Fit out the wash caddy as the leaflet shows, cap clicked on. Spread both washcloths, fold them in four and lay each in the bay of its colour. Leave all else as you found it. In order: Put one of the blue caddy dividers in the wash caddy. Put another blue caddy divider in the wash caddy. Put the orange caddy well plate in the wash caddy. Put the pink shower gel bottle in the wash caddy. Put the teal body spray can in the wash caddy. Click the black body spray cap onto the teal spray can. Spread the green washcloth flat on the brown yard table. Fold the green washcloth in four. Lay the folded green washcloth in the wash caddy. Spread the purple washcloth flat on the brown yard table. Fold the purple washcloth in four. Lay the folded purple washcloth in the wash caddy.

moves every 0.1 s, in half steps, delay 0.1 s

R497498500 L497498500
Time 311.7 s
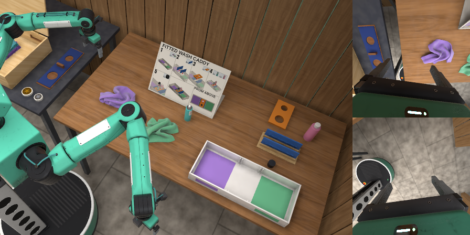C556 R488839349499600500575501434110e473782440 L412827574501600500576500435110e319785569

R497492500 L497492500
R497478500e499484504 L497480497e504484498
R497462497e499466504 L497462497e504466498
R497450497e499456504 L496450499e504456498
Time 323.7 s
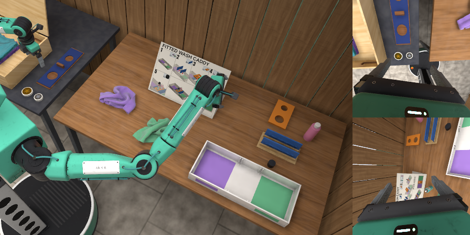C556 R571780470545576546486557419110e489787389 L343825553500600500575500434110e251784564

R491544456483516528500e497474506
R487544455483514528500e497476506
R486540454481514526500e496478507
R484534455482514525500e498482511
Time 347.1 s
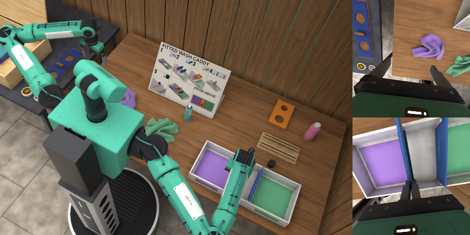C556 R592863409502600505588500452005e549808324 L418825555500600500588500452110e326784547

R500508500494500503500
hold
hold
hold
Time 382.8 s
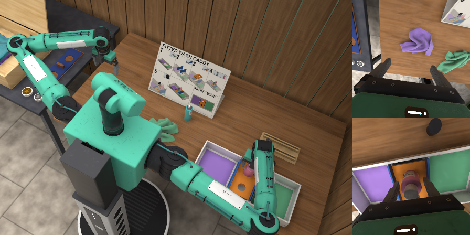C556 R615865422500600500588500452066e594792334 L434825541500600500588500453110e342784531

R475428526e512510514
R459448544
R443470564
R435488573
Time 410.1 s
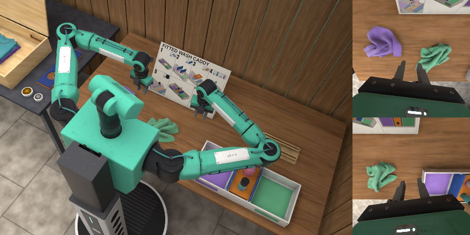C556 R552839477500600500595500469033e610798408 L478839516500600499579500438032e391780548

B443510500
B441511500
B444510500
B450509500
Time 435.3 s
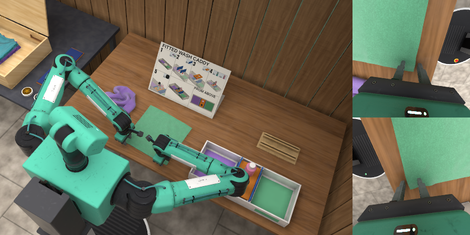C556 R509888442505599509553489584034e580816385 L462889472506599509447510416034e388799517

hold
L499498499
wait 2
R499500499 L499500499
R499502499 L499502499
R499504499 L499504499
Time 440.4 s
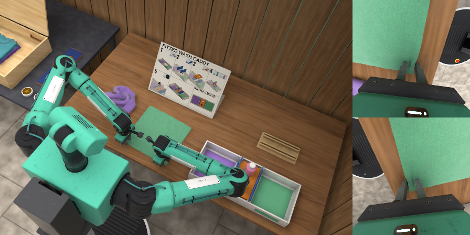C556 R509890442506599509553489584023e580818385 L462890472506599509447511416023e388800517

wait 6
R499502499
hold
R499504501500500500490 L499504499500500500490
R499504501500500500490 L499502499500500500490
L497504500500500500490
R499504499500500500497 L497504500500500500497
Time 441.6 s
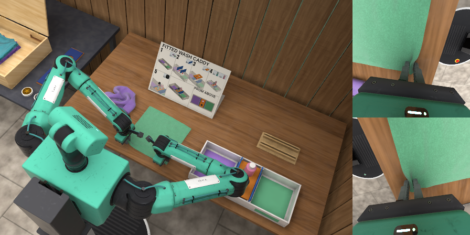C556 R509890442506599509553489584013e580818385 L462890472506599509447511416013e388800517

hold
L497504497
R497504497500500500495 L497504497499500501495
R497504497500500500495 L497504497499500501495
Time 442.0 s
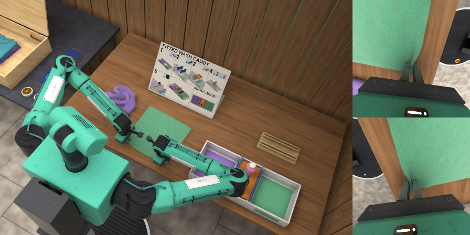C556 R510890442506599510553489584006e580818385 L462890472506599510447511416006e388800517

hold
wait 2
R498504496497500500490 L496504499500500500490
hold
hold
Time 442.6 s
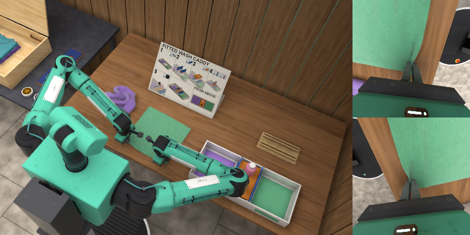C556 R510890442506599509553489584005e580818385 L462890472506599510447512416005e388800517

L497504497
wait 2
R503490506499500501500 L500490506497500503500
R508472515497500503500 L508472515496500504500
R517448529494500503500 L518448530493498504500
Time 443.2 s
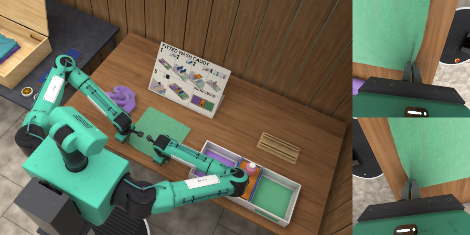C556 R510888444505600508553490584004e580816385 L463888474505600508447510416004e388798517

R524428542493500504500 L524430542493500504500
R530424556489500506500 L533424555490500505500
R538432565488500508500 L541434565488500508500
R542446575486502509500 L547448576486500509500
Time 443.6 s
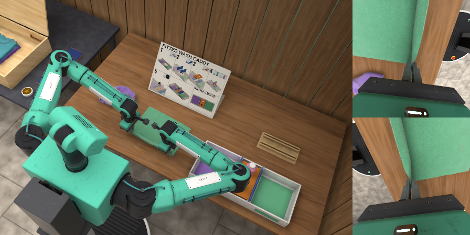C556 R516875453502600503553497585004e581810387 L468875483501600502447503415004e386792517

R547464579485502510500 L550464579485500510500e528494496
R548484580482500511500 L551484580482500511500e544508494
R547502579479500511500 L551502580481500512500e554526492
R544522576478500512500 L548522578479500513500e565544489
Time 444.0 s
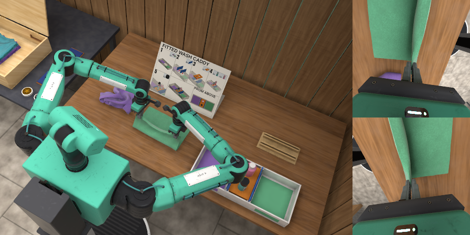C556 R526869469494599490553512584004e578806395 L479869500493599489447487416004e391790516

R542532572479502513500 L545532572479500513500e576548483
R532530554483502509500 L534530554483502509500e566538482
R521520533489500506500 L521520533489502506500
R508506515 L508506515
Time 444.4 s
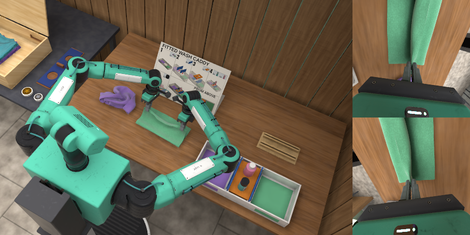C556 R534875483485596476552528580004e572810408 L488875513485596475448471420004e405798513

hold
hold
hold
hold
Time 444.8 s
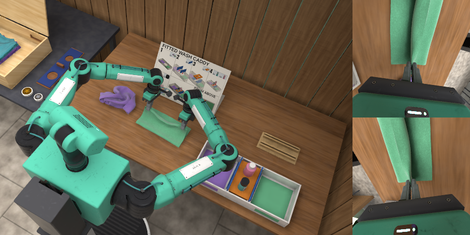C556 R535875484484596475552529580004e571810410 L488875514484595475448470420004e407800512

hold
R499498499 L499500499
hold
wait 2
R503508506496500502500 L503510506497500503500
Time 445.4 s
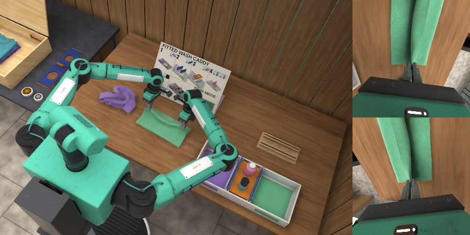C556 R535875484484596475552529580004e571810410 L488875515484595475448470420004e407800512

R506522514494500503500 L508522512496500504500
R512542525490500505500e470520538 L514542524492500506500
R517554532489500506500e461526548 L518554530489500506500
R517546529490500505500 L514546526490500505500
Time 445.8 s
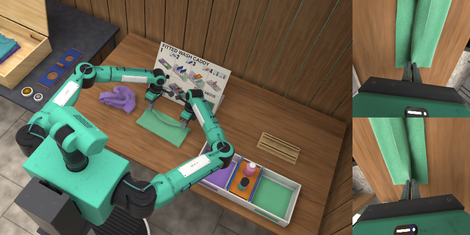C556 R537882488482594470551535578004e567813414 L491882518481594470449465422004e413804510

R511532518494500503516 L509530517494500503516
R504512507 L504512507
R500500500500500500500
R499498499
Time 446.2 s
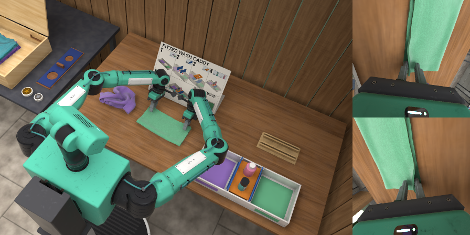C556 R540888492479592466550539577020e562817420 L493888522479592466450460423020e421811506

R499498501 L497498500
R502482507 L502482507
R506464514500502500500 L505462513500498500500
R509446517501508499500 L495440514503492500500
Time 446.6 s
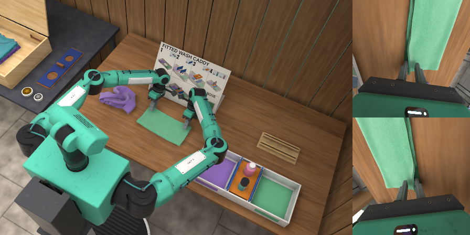C556 R540886493479592466550540577020e562816420 L493886523479592466450460423020e421811505

R509442514503518497504 L475428509504482498503e456456524
R501460501503532497500 L443432496507466496500e401448545
R491482489504544496503 L414442480510454495500
R487496482504548496500 L400452472511448497500
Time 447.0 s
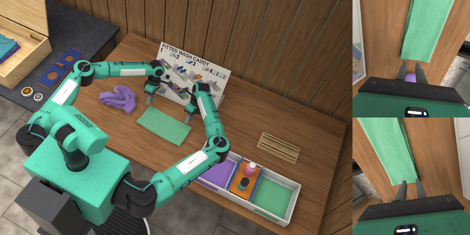C556 R542877495475593472563537568027e564812420 L486873524486594467464465414023e411802511

R488498481504548496500e527500462 L397452470510446498500
R489498482504548496500e525496461 L400454470510448498500
R492498482505548494505 L401452471511448500503
R492498482504548496500 L400452472510448501500e379456492
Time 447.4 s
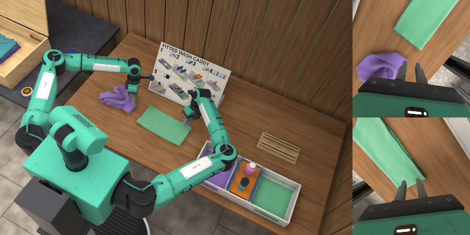C556 R540877491471594484584533543032e570812410 L466863518500596474498474404023e379793517

R491498481503548494503 L399454474511448502500
R491498481503548494500 L399454474510448504500
R494498480501548493500 L397452473512448505503
R494498480500548494500 L397454473510448507500
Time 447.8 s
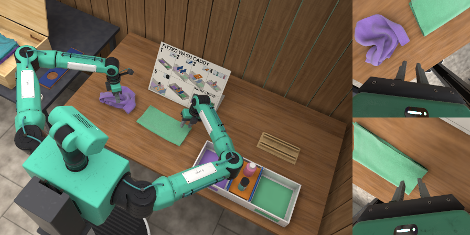C556 R538876488472596497595528511035e575811401 L445853513507598483534482408029e353784514

R494500480500548494505e513490474 L399454474509448508500
R494500480500548494500e512492476 L399454474509448508500e406482454
R494498480500548494503e510494477 L397452473507448510500e406484448
R495498479498548493500 L397452473507448510500
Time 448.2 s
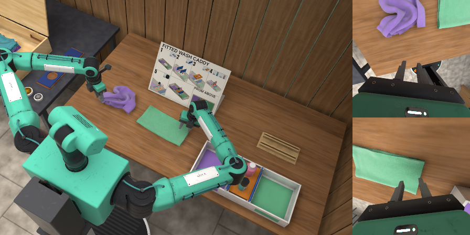C556 R537877484477597505594524477043e578810395 L424843508507600493567491426029e330780505

R495498479497544494500 L404456474506452511503
R497498483498534496500 L424466479505462510500
R497498489500524497500 L450478486503474508500
L476488494
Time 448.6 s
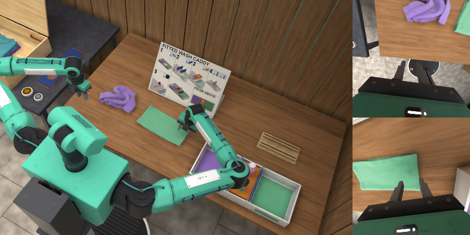C556 R536876480483598510585520451043e580809390 L406835503502600499587498450032e313780494

R500500497500504500500 L491494497500496503500
R501500499
hold
hold
hold
